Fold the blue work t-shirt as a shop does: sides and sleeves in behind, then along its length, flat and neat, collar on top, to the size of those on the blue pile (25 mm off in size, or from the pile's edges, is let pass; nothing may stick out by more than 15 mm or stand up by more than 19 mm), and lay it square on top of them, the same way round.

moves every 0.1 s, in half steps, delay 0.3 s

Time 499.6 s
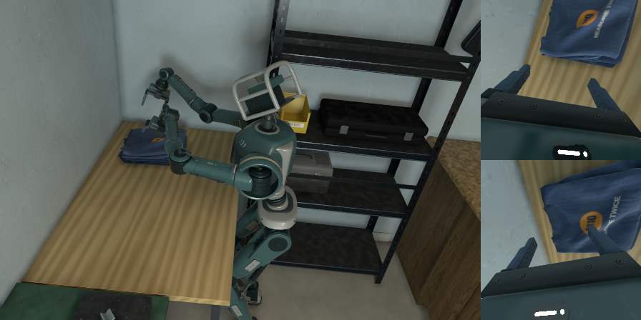C534 R404745733462593498592538505097e483731702 L421748664458578547590544507110e463715566

L508510507504502498494
L512518510505502497500e500506494
L518522516505504497489e500510503
L523528520508504497500e501522498
L529532522510506495483e501526498
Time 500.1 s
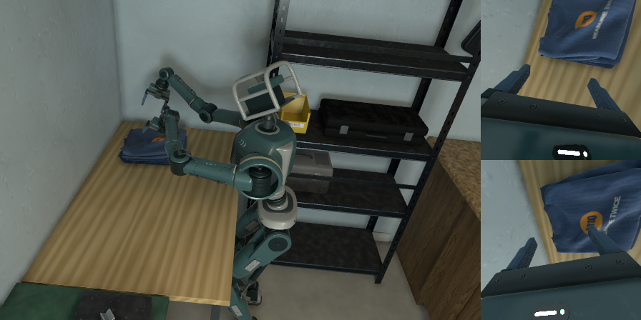C534 R404746733462593498592538505097e483731702 L423751665460577549590542507110e463716565

L529536522511506493500
L530536523511506493482
L532538525512504495500
L530538526512504495493
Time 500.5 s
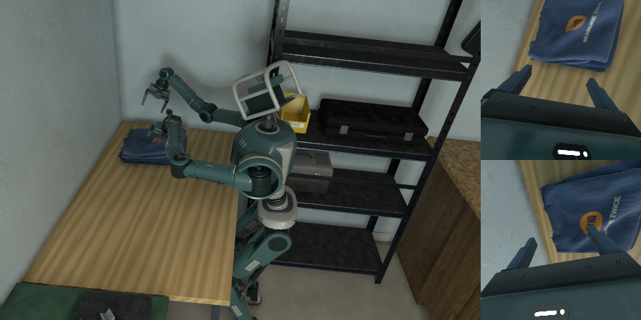C534 R404746733462592498592538505097e483731702 L428756669464575555592539506096e463721565

L530538526512506495500
L532538525511506493494
L532536525511506493500
L530536523512504495494
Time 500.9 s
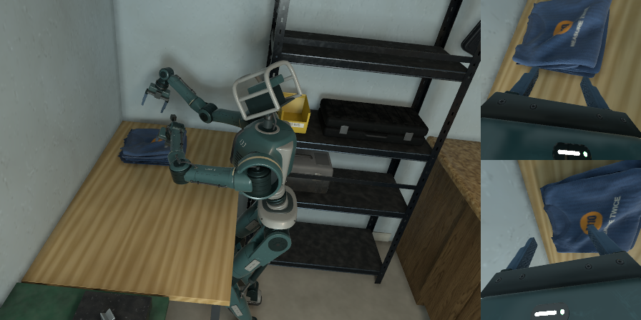C534 R404746733462592498592538505097e483731702 L434764675469571563593535507080e465729566

L530538523512504495500
L530538523511504493495
L527534523511504493500
L527534523511504496496
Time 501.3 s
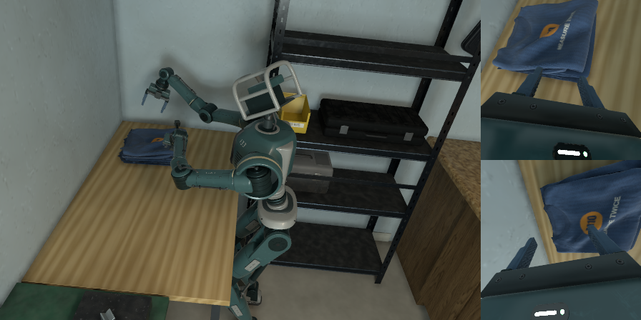C534 R404745733462592498592538505097e483731702 L441772680474567570595530506068e467736567

L526530519510504495500
L521524515508502497500
L514518512505502497500
L511514509504502498500
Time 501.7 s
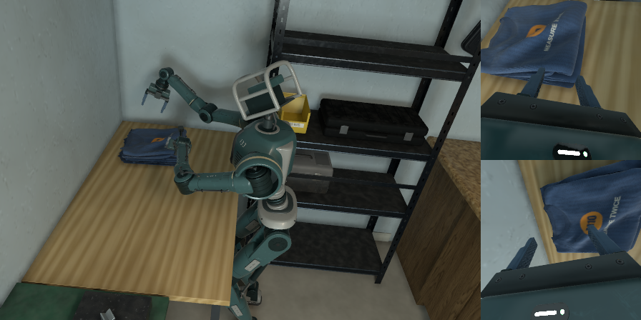C534 R404746733462592498592538505097e483731702 L447779685479562576596526505059e470743569

hold
hold
hold
L500500503500500500497
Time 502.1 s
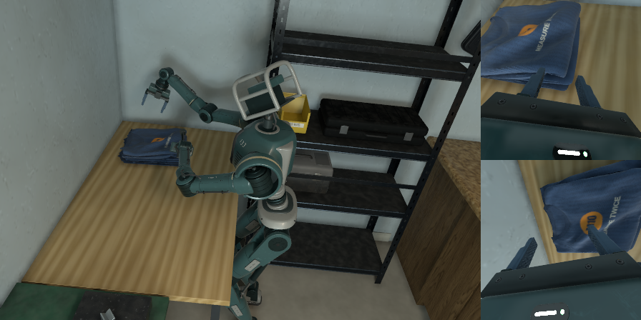C534 R404746733462592498592538505097e483731702 L449782686481560578597525505059e471746569

L499500507500500500495
L498502511
L495502515500500500497
L494502516
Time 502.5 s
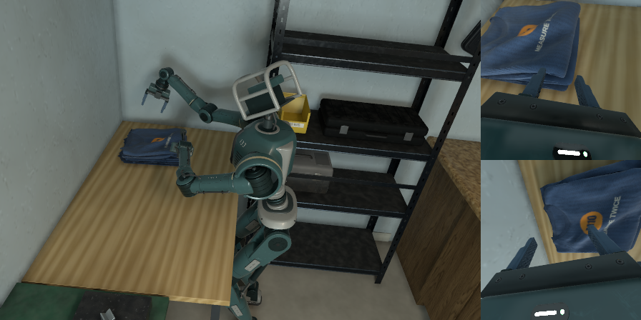C534 R404746733462592498592538505097e483731702 L449782687481560578597525505054e471745570

L494504519500500500496
L495506522
L495510522
L497514519
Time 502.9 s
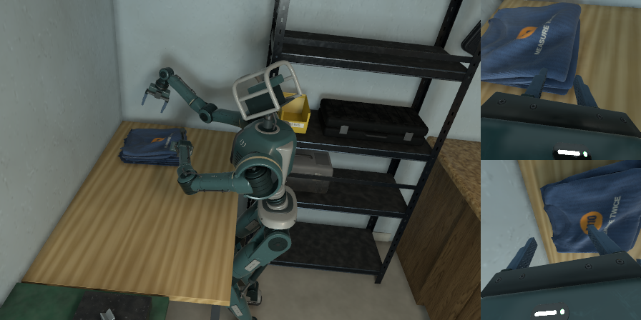C534 R404745733462592498592538505097e483731702 L448782691481560578597524505047e473745574

L498518514500500500497
L498520511
L499522507
L499524504
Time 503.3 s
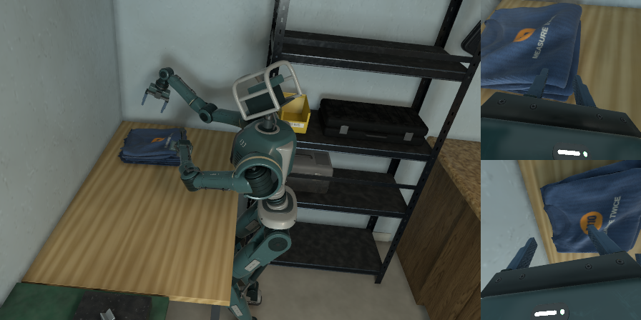C534 R404746733462592498592538505097e483731702 L447785695481560578597524505044e475745579

L500522503
L500520503
L500516503
L499512502
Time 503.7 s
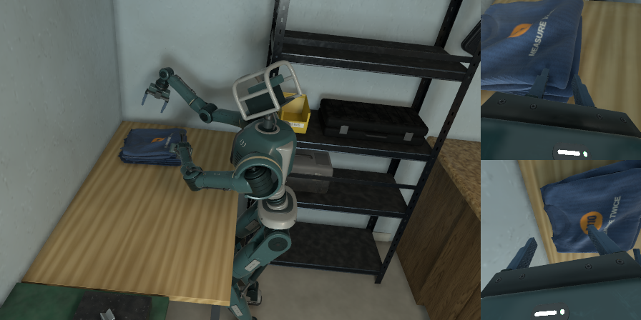C534 R404746733462592498592538505097e483731702 L447790696481560578597525505044e478747581

L500510500
hold
hold
hold
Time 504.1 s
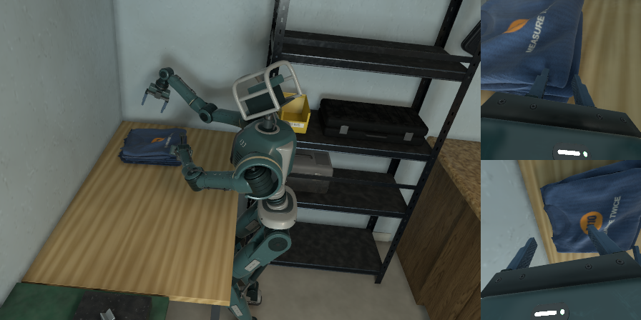C534 R404745733462592498592538505097e483731702 L447793696481560578597525505044e479748582

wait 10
L496500499500500500494
L493500499500500500489e496490502
L490498499e495486503
L489498501500500500484e496488505
L490498499e495488503
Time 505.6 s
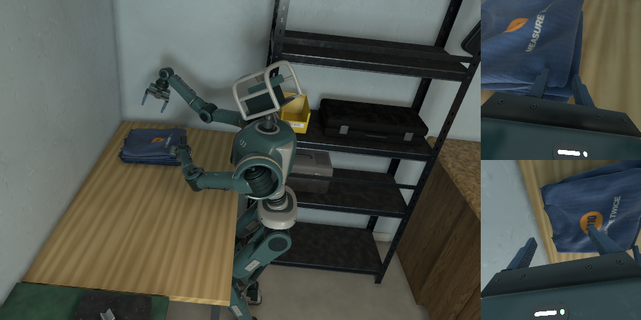C534 R404745733462592498592538505097e483731702 L446793696481560578597524505044e478747582

L493500499500500500478e496490505
L494500500
L499500502500500500490
L499500502500500500493
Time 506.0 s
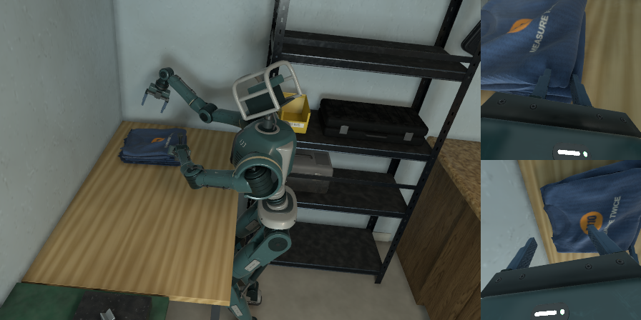C534 R404745733462592498592538505097e483731702 L444793696481560578597524505028e477745583

hold
hold
hold
L500500500500500500493
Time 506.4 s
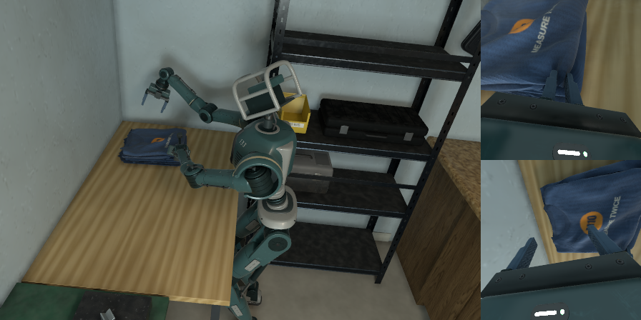C534 R404745733462592498592538505097e483731702 L444792696481559578597525505016e478744583

hold
hold
hold
L500502500498500499495
L500502500498500499495
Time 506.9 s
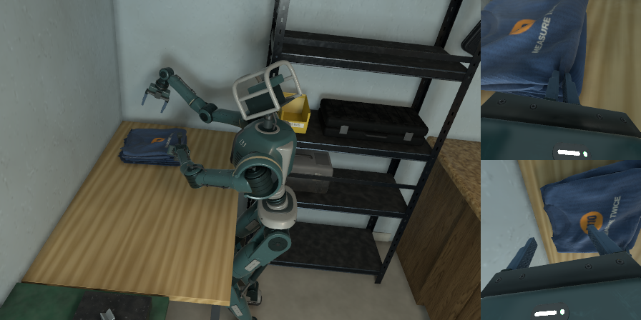C534 R404745733462592498592538505097e483731702 L444792696481559578597525505009e478744583

hold
L502502501500500500500
hold
hold
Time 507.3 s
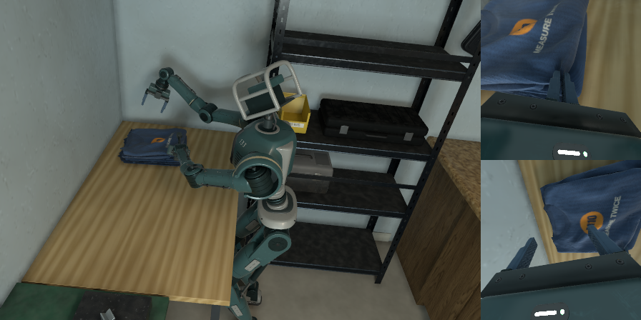C534 R404745733462592498592538505097e483731702 L444792696481560578597524505006e478744583

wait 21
L503502500
L504502498
L504502495
L504502495
L505502494
L505502494
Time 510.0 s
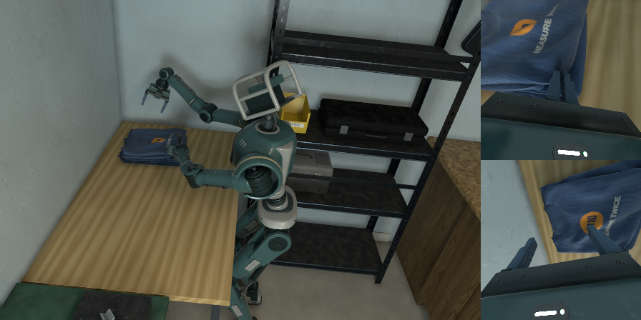C534 R404745733462592498592538505097e483731702 L444792696481559578597524505006e477744582

L507502492
L507502492
L507500492
L507500492
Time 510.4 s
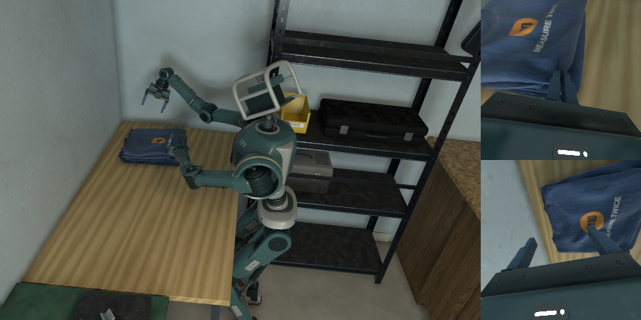C534 R404745733462592498592538505097e483731702 L445792695481559578597524505006e476745581

L505502494
L504502495
L504500495
hold
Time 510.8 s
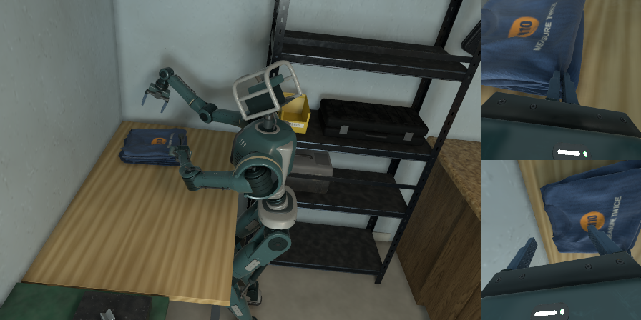C534 R404745733462592498592538505097e483731702 L446792693481560578597524505006e475745578

hold
hold
hold
L503502500500500503500
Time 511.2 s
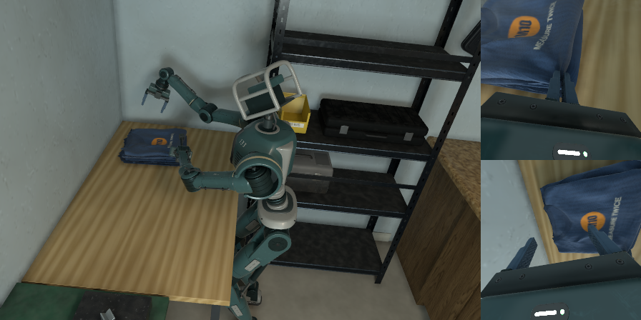C534 R404746733462592498592538505097e483731702 L447792692481560578597524505006e475745578

L504500501499500504500
L506500500499500504500
L506500500500500506500
L504502501500500506500
L504500501499500507500
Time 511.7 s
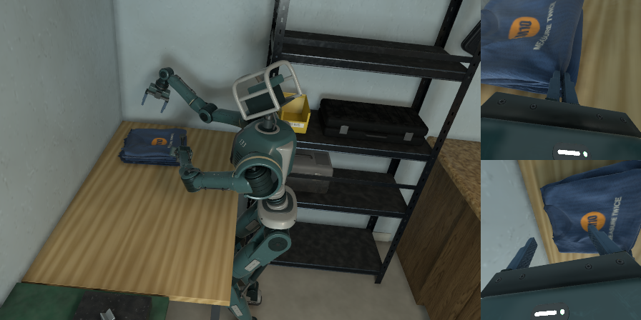C534 R404746733462592498592538505097e483731702 L448792693480559578596527505006e475745578

L506500502
L506502502499500504500
L506502502500500506500
L504500501500500506500
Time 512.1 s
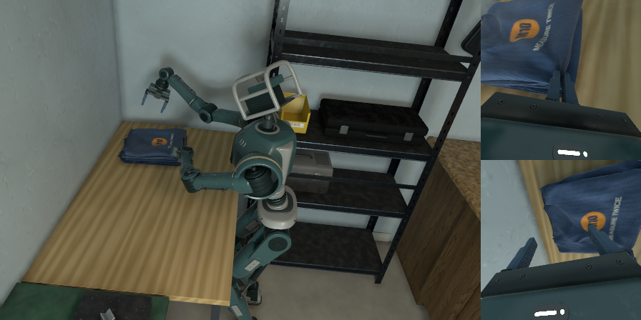C534 R404746733462592498592538505097e483731702 L448792693477558578595531505006e475746577

L503500500
L503500500499500502500
hold
hold
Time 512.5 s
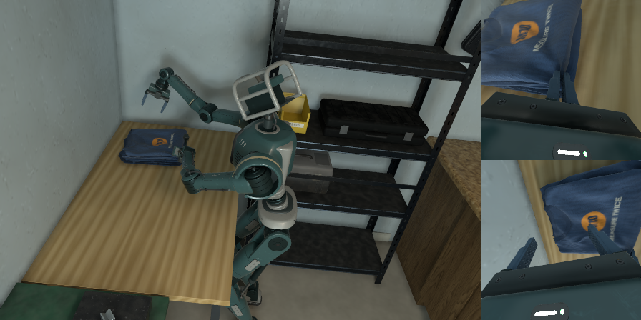C534 R404745733462592498592538505097e483731702 L449792693475558578594534505006e476747577

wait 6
L503502500500500500510
L506502500500500500513
L507502501
L506502500500500500509
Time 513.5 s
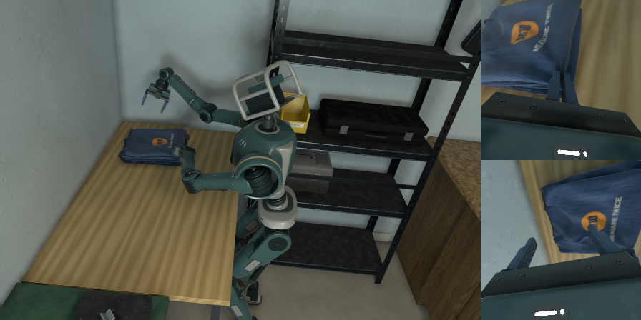C534 R404746733462592498592538505097e483731702 L450792693475558578594534505013e476747577

L507500501
L507500501500500500506
L509500502
L507502501
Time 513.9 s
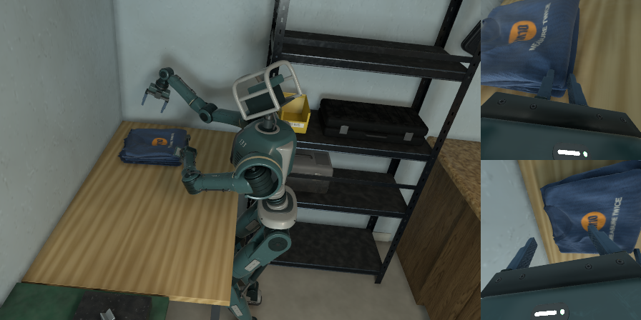C534 R404746733462592498592538505097e483731702 L451792693474558578594534505026e476748577

hold
hold
hold
hold
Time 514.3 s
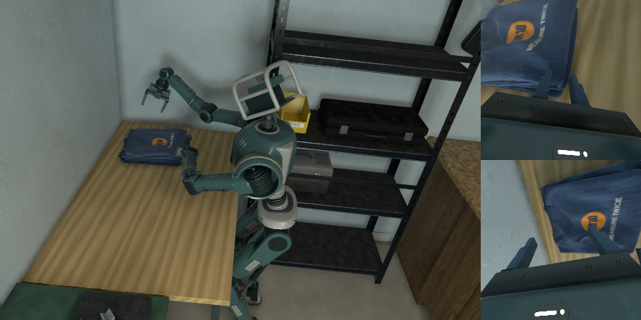C534 R404745733462592498592538505097e483731702 L452793693475558578594534505032e476749577

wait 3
L501494498
L503488497500500500506
L501478496
L501472493500500500513
L499466486
L496464480497500500509
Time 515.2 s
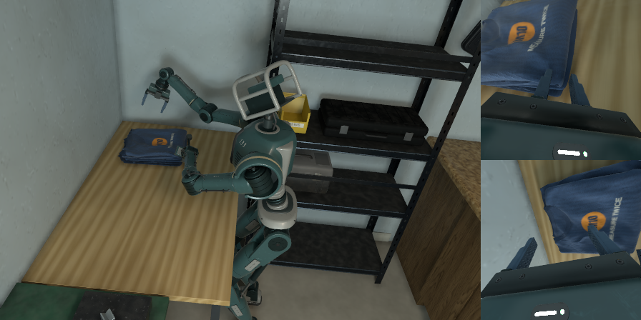C534 R404746733462592498592538505097e483731702 L453790693475558578594534505038e475748576

L494462476494498500500
L492464472493496499508e477470480
L491464471491496498500
L486464470490498499508
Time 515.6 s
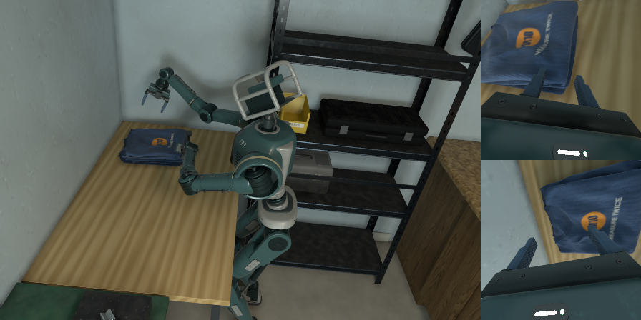C534 R404746733462592498592538505097e483731702 L452783689474559576594535505055e472745572

L487464473490498499500
L484464473492496501507
L482464474492496501500
L480464475492496501506
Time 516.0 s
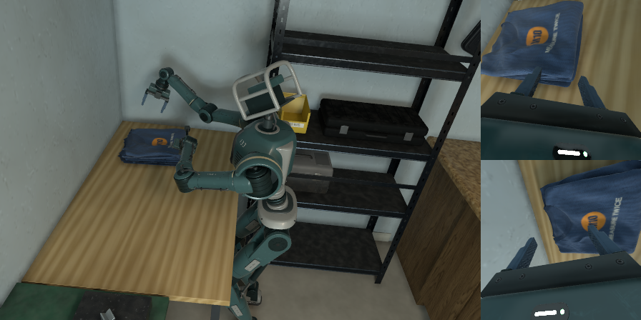C534 R404746733462592498592538505097e483731702 L449775682473564571594534505071e468738568

L477464475492496501500
L475466476492496501506
L474468478490496502500
L471468478492496503506
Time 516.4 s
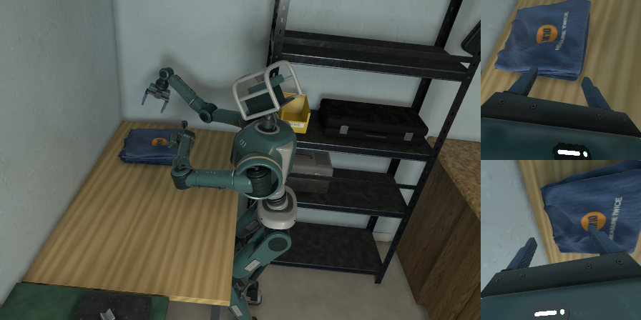C534 R404745733462592498592538505097e483731702 L445768677470568567593535506084e465732565

L469468478492496503500
L466468479490496502504
L466470481490496502500
L466472481492496503505
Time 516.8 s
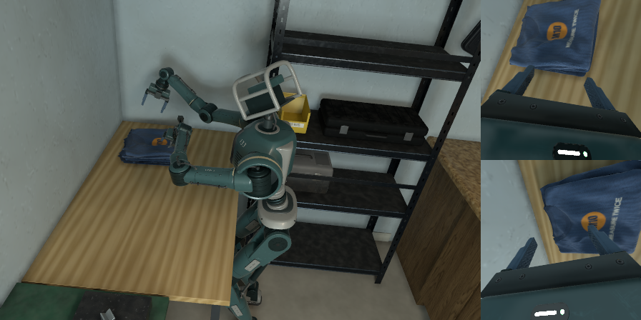C534 R404745733462592498592538505097e483731702 L439761672467572561592538506096e463726564

L463474482492496503500
L463474482492494503503
L463474484492494503500
L466476487492496503500
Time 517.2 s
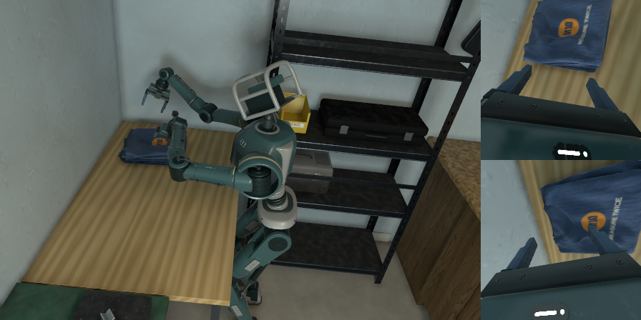C534 R404745733462592498592538505097e483731702 L432755668464575555592540506105e463721563

L468480488492496503500e501472508
L472484489495496503500
L478488492496498505500
L485490495497498503500
